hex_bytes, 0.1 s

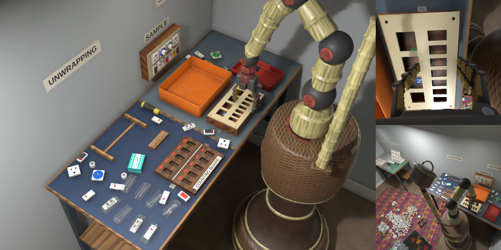R 272 1417 1393, 3 100 -2, 83 -3 -56, 93. Base. Camera 1474, 0 75 66, 100 0 0

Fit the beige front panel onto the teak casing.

8008008008008008002F4800800800
